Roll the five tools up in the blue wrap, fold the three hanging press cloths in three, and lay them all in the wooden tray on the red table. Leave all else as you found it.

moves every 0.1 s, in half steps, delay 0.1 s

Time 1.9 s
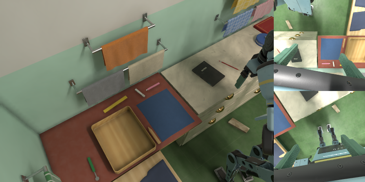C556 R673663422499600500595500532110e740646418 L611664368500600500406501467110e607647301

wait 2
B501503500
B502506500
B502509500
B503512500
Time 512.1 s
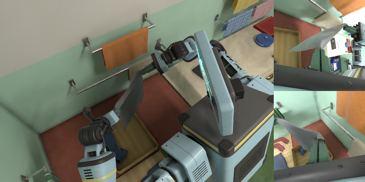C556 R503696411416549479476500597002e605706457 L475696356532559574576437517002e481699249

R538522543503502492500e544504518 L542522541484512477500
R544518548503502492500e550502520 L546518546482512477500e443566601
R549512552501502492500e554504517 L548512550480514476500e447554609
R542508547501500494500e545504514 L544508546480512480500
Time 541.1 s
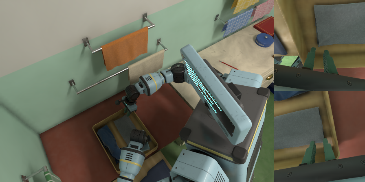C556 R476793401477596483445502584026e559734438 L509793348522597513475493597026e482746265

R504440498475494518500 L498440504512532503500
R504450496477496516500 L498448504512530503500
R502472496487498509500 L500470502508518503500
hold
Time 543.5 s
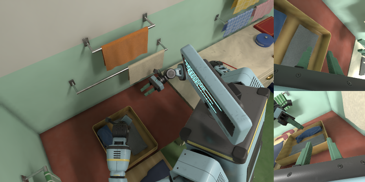C556 R505768427417522448451519585040e624755463 L476771380503575566568450553040e479741267

R569492556496520522500 L485494535522520518500
R575490558496522524500e599528455 L487494535522520518500e501506508
R575490558498524524500e592532444 L489496535522520518500
R575492560500526524500e584538428 L489496533522520518500
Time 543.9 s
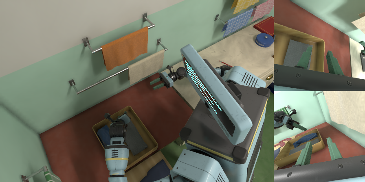C556 R520765439408506460461514591040e645760456 L473769388504563577582453534040e480743269

R576494562502526524500e573544417 L491496535522520518500
R574494562502526522500e561544412 L493494537524520520500
R569496560502524520500e545540416 L493496535524518518500
R563494555502522518500e531534423 L493494537524518518500
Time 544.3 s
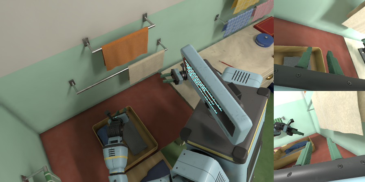C556 R539763454403489481480506598040e664770436 L471768397510548587592463510040e481747273

R552498550501518514500e519526438 L495496537524516518500
R542500545503514510500e508520457 L497496536523514516500
R527498536503508506500e502512478 L499494538523512514500
R517500529e495510492 L501498540523510514500
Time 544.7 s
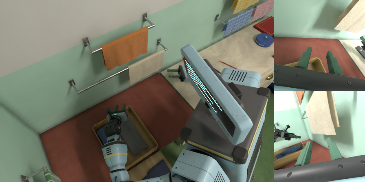C556 R548763463402482490490503599040e667773427 L470767404514536592596473496040e482751277

R509500529500498500500e488506503 L506494542525508514500
R503502530502496496500e489496517 L512496545523508512500
R500500528503494492500 L518492551523508512500
R498502528505490488500 L525496552523506512500
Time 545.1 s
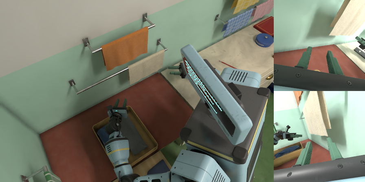C556 R550763470402485488487502599040e665773430 L473765416519518597598485484040e489761289

R493502531505486486500 L529496554525506514500
R490502529505486484500 L529494554525506512500
R490502523503488486500 L524496544519504508500
R493502515503490490500 L517496529513502507500
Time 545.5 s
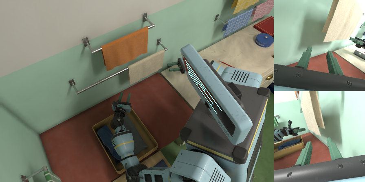C556 R548763476403497478478501597040e663766441 L479764427522503598598497478040e497769301

R497502506503494494500 L509498513
L504500504502500502500
hold
L500500500
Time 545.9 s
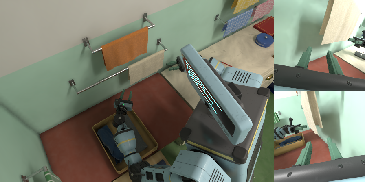C556 R547763477403500475475500597040e662764444 L480764429522500598598499478040e499770304

hold
hold
R490498497 L503498512
R477494494500502498500 L508494525
R465492493 L513492537
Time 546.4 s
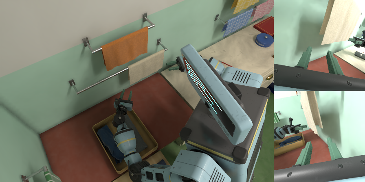C556 R546763476403500475475500597040e661764445 L481763430522500598598499478040e499769306

R461494489 L516492543
R459496490 L512496543500500502500
R461498489e475500514 L510500541
R471500492e483500512 L507500532
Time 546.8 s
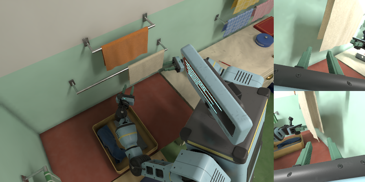C556 R538762475403500476476500597040e657765447 L483762438522500597597500478040e500768312

R482500496500500500488e489502507 L506498522500500500488
R492500497 L503502510
R498498498500500500481 L502498502500500500475
R500500498 L504500500
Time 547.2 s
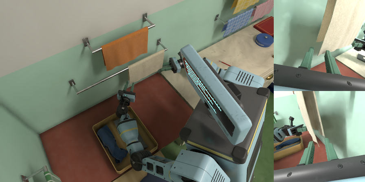C556 R534762473403500476476500597028e654765448 L485762443523500597597500477028e501767318

R500500498500500500486 L504500500500500500486
R502500498 L504500500
L504500498
hold
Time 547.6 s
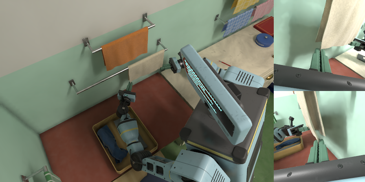C556 R534762473403500476476500597002e655765448 L485762443523500597597500477002e501767317

hold
hold
hold
hold
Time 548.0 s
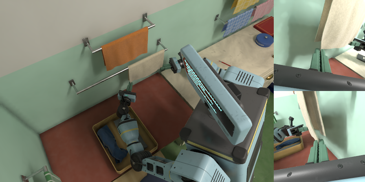C556 R534762473403500476476500597002e655765448 L486762443523500597597500477002e501767317

hold
hold
hold
hold
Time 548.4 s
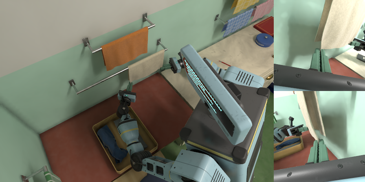C556 R534762473403500476476500597002e655765448 L486762443523500597597500477002e501767317

hold
hold
R509494485500496500500 L509494485498500500500
R517486468500492500500 L517486466494502501500
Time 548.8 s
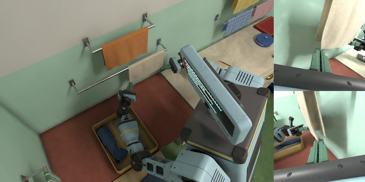C556 R534762473403500476476500597002e655765448 L486762443523500597597500477002e501767317

R526478456500490500500 L524476450492504501500
R530468447500488500500 L529466443490506501500
R530462447500486500500e534474501 L531460441490506503500
R526458452500484500500e527470506 L529456443490504501500
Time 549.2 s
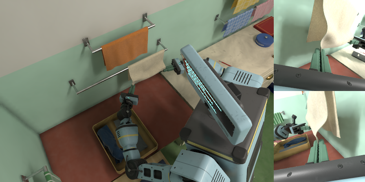C556 R539757464405501469469500595002e661762447 L491757433524506597597499476002e493764304

R521454460500484500500e517472511 L526452450492502501500
R515446467500484500500e510470517 L522446456494502501500
R509438469502482500500e502464528 L516438458494502499500
R503426470502482498500 L511426461494502499500
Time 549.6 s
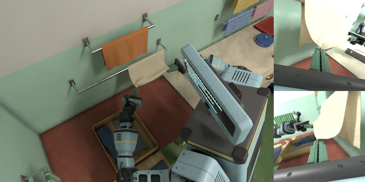C556 R544747454409501458458501591002e665755450 L496747422526512596597499474002e484755292

R501418470502480496500 L507420461494502501500
R500412472504480496500 L505412461496502500500
R496410474504482496500e469462537 L503408462496502498500
R494410474502482496500e465462537 L503408462496500498500
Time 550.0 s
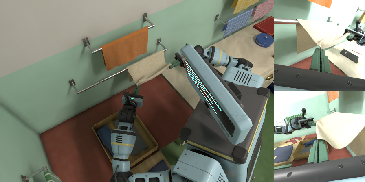C556 R544726447417505445444500583002e661743460 L498727412527516595596497473002e477742285

R492412473502486496500e467452537 L503412460496500498500
R492416473502490496500e469452531 L502416458494502499500
R491420471502492498500e470460525 L504420455494502497500
R489428469e472468521 L504426453492500497500
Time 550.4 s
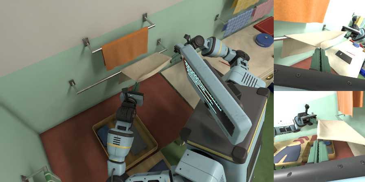C556 R542707441423509437437501578002e654732467 L498707402527520594596495473002e474730281

R487434469 L504432451490498497500
R487434467500500500500 L503434448490496495500
R483436465 L503436446487492491500
R481436466 L503436444483490489500
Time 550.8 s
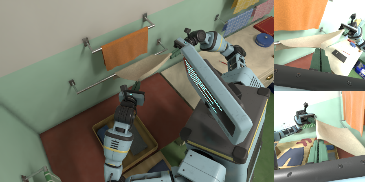C556 R539692434423509437436501577002e646727471 L499693391526526593597490476002e472719275

R479438464500500500500 L503438442481490490500
R477442462 L503442440481488488500
R472444460502500500500 L501444440481486486500
R470444460 L501444438479486486500
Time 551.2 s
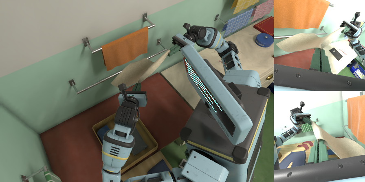C556 R535681427423509437437501577002e636724474 L499681380521536591597480486002e473710271

R470446460500500498500 L502448436477484484500
R470452460 L503452438477484484500
R475462468 L502462452481488488500
R482474477 L501474468487490491500
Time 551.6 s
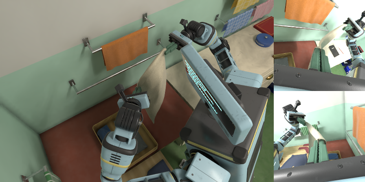C556 R528668417423511437437501577002e618715475 L499668364514551585594467504002e475696267

R491488489 L501488484494494495500
hold
hold
hold
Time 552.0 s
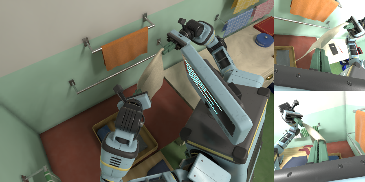C556 R526666415423510437437501577002e616714475 L500666361513554583593464509002e475694266

hold
hold
hold
hold
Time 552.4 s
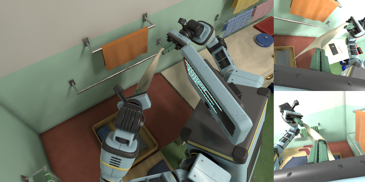C556 R526666415423510437437501577002e616714475 L500666361513554583593464509002e475694266

hold
hold
hold
hold
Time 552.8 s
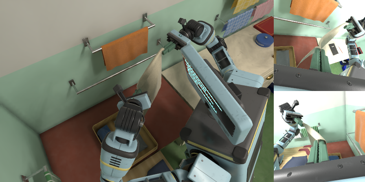C556 R526666415423510437437501577002e616714475 L500666361513554583593464509002e475694266

hold
hold
hold
hold
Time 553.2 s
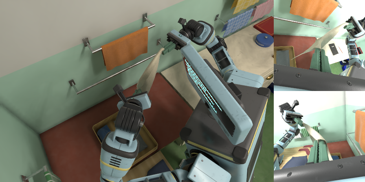C556 R526666415423510437437501577002e616714475 L500666361513554583593464509002e475694266

hold
hold
hold
hold
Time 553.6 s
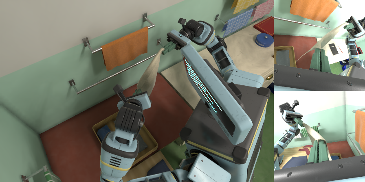C556 R526666415423510437437501577002e616714475 L500666361513554583593464509002e475694266

hold
hold
hold
hold
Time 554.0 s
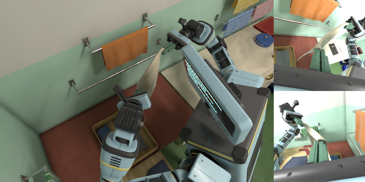C556 R526666415423510437437501577002e616714475 L500666361513554583593464509002e475694266

hold
hold
hold
hold
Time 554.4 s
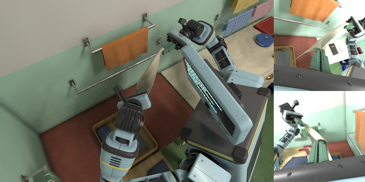C556 R526666415423510437437501577002e616714475 L500666361513554583593464509002e475694266

hold
hold
hold
hold
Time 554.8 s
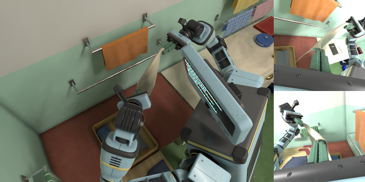C556 R526666415423510437437501577002e616714475 L500666361513554583593464509002e475694266

hold
hold
hold
hold
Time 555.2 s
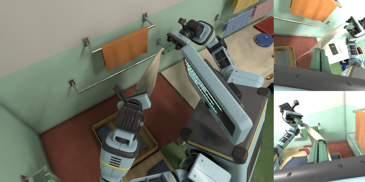C556 R526666415423510437437501577002e616714475 L500666361513554583593464509002e475694266

hold
hold
hold
hold
hold
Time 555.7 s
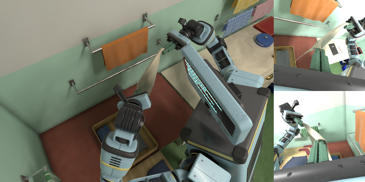C556 R526666415423510437437501577002e616714475 L500666361513554583593464509002e475694266

hold
hold
hold
R481508492504500496500e486488499 L497508486494494495500
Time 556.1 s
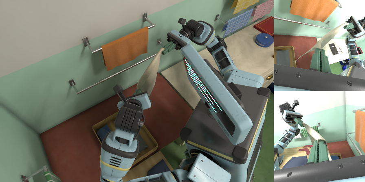C556 R526666415423510437437501577002e616714475 L500666361513554583593464509002e475694266

R462518481507502491500 L492518473489488489500
R445526471511504487500 L486526459486484481500
R435532465513504483500 L484534449482482477500e514504455
R431534464514504481500 L483536447480480476500
